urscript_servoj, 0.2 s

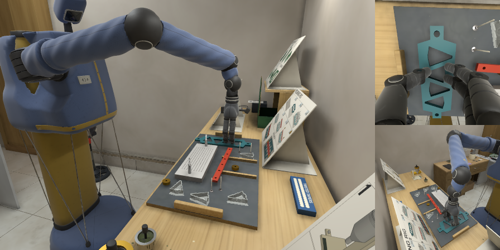R joints 103 6 -114 74 -71 18 -110, 873 83 44, 0 0 -100, -2 -100 0, 29, tips 0 -26 177, 15 25 178, -15 25 178. Torso joints 598. Base. Camera 994 -902 428, -31 90 -31, 95 32 -2
servoj([1.7989, 0.0982, -1.9848, 1.2976, -1.2476, 0.3139, -1.9113])
rq_move(207)
set_thumb([0.000, -0.026, 0.177])
set_index([0.015, 0.025, 0.178])
set_middle([-0.015, 0.025, 0.178])
set_torso([0.598])
set_base([0.000, 0.000, 0.0000])

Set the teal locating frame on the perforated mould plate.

servoj([1.8202, 0.1148, -1.9794, 1.3234, -1.2647, 0.3239, -1.9172])
rq_move(205)
set_thumb([0.000, -0.028, 0.177])
set_base([0.000, 0.000, -0.0002])
